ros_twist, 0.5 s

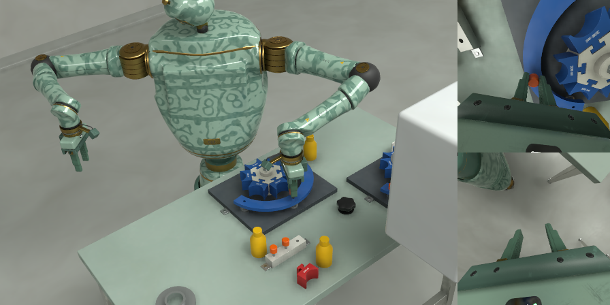R 333 -405 149, 1 0 -100, 99 -12 1, 47. L 393 277 67, 0 1 -100, -97 -24 -1, 20. Base. Camera 1765 278 1244, -80 -11 -59, -7 99 -8

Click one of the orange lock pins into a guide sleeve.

right_twist: {linear: {x: 0.000, y: 0.000, z: 0.000}, angular: {x: 0.00, y: 0.00, z: 0.00}}
right_gripper: {position: 0.047}
left_twist: {linear: {x: 0.000, y: 0.000, z: -0.025}, angular: {x: 0.00, y: 0.00, z: 0.00}}
left_gripper: {position: 0.000}
cmd_vel: {linear: {x: 0.000, y: 0.000}, angular: {z: 0.000}}
